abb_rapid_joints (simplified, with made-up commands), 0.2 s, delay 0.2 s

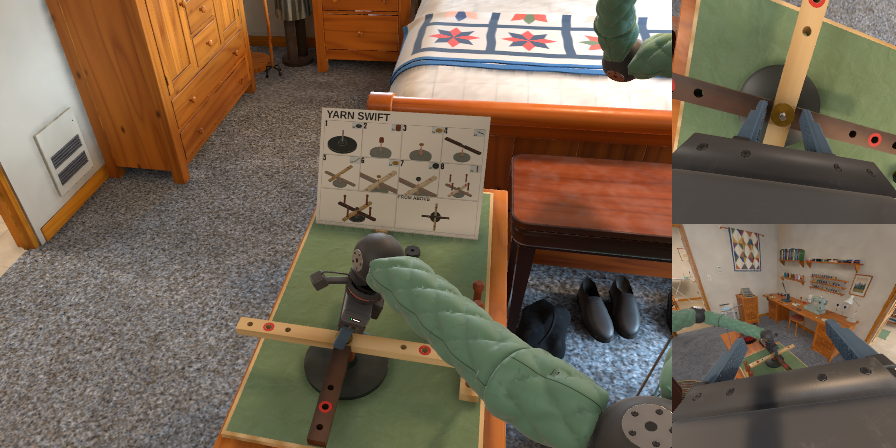R joints 54 35 -21 135 -102 58 -3, 595 -43 667, 37 93 -7, 90 -33 28, 110. L joints 57 70 -72 104 -122 68 59, 765 526 113, 33 12 -94, 35 -94 0, 46. Torso joints 814. Camera 365 1142 964, 42 -66 -62, -86 -50 -6
T_ROB_R: MoveAbsJ [54.4,34.7,-21.3,135.3,-101.9,58.3,-2.7], v10, fine, tool0;
T_ROB_R: g_MoveTo 110.0;
T_ROB_L: MoveAbsJ [56.8,69.8,-72.0,103.8,-122.0,68.1,59.1], v10, fine, tool0;
T_ROB_L: g_MoveTo 46.4;
Set_torso [814.2];

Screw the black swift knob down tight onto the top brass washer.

T_ROB_R: MoveAbsJ [54.4,34.7,-21.3,135.2,-101.8,58.2,-2.8], v10, fine, tool0;
T_ROB_L: MoveAbsJ [60.1,67.3,-70.3,106.1,-116.9,75.9,55.9], v300, fine, tool0;
